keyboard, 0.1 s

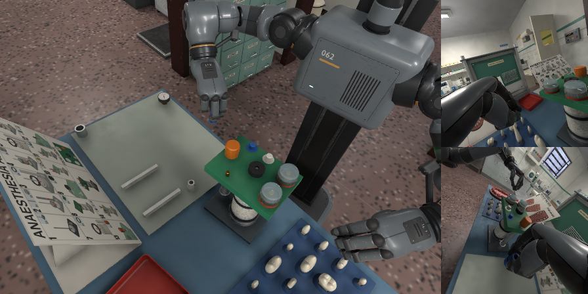R 21 502 525, 1 100 -2, 28 -3 -96, 9, tips 16 32 124, 24 57 125, 6 59 124, -14 43 56. L 260 487 202, -55 82 15, 77 44 46, 0, tips 15 -38 123, 24 -49 124, 6 -50 124, -13 -51 121. Base. Camera 723, 6 77 63, 100 -7 0

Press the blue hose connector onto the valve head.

R> d14 r10 s15 e1 x9
